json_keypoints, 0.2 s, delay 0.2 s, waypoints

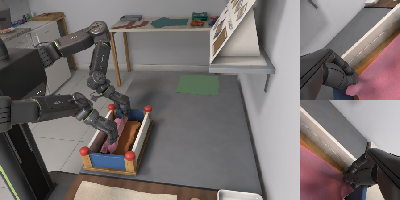R 520 -81 101, 8 0 -100, 99 6 8, 0, tips 13 38 105, 18 46 107, 2 40 105, -11 38 103, -23 40 91. L 508 98 92, 9 0 -100, -100 -2 -9, 0, tips 13 -34 105, 19 -42 106, 3 -41 106, -10 -38 103, -24 -40 91. Base. Camera 871 -741 713, -23 82 -52, 97 23 -7
{"right": {"points": [510.6, -81.9, 220.4, 510.5, -82.1, 100.0, 530.4, -80.9, 101.6], "thumb": [13.4, 38.3, 104.8], "index": [17.8, 46.1, 106.6], "middle": [1.9, 39.5, 105.3], "ring": [-10.9, 38.4, 102.6], "little": [-22.8, 39.5, 91.3]}, "left": {"points": [498.0, 98.0, 211.7, 498.3, 97.8, 91.2, 518.2, 98.2, 93.0], "thumb": [12.7, -33.9, 105.3], "index": [18.8, -42.2, 105.6], "middle": [3.2, -41.4, 106.4], "ring": [-10.3, -38.2, 102.5], "little": [-23.6, -40.4, 91.3]}, "base": [0.0, 0.0, 0.000]}

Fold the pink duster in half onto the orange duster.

{"right": {"points": [519.0, -79.8, 210.3, 520.2, -79.8, 89.9, 540.1, -78.6, 91.8], "thumb": [17.1, 67.2, 88.0], "index": [16.0, 23.7, 96.5], "middle": [4.1, 32.4, 100.5], "ring": [-10.9, 39.1, 102.5], "little": [-22.6, 39.4, 91.2]}, "left": {"points": [508.1, 98.2, 203.7, 508.5, 98.1, 83.2, 528.4, 98.5, 85.0], "thumb": [16.7, -66.1, 88.2], "index": [15.0, -23.2, 96.8], "middle": [4.2, -30.8, 100.5], "little": [-23.5, -40.3, 91.3]}, "base": [0.1, -0.1, -0.001]}
